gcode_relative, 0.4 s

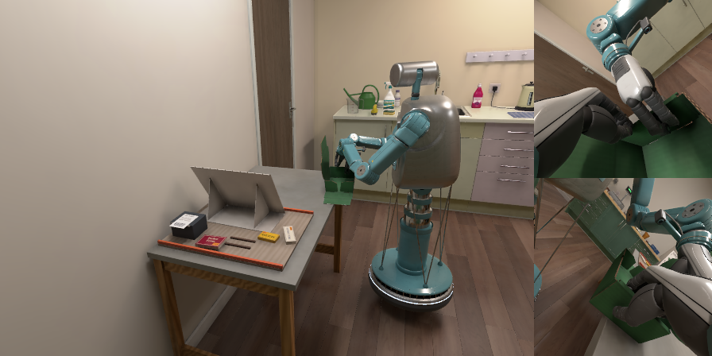R 409 -114 43, 8 24 -97, -4 97 24, 5, tips 15 38 123, 21 57 125, 4 59 125. L 468 -97 93, 23 -14 -96, -33 92 -21, 0, tips 14 -42 124, 21 -51 126, 5 -50 125. Base. Camera 131 1803 771, 37 -86 -37, -93 -37 -6

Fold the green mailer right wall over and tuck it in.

T1 G91 G1 X0.0 Y0.0 Z0.0 A0.0 B0.0 C0.0 S0.2
T2 G91 G1 X1.1 Y0.7 Z-15.1
T2 M100 (index) 0.5 3.2 -0.9
T2 M100 (middle) 0.0 1.7 -0.9
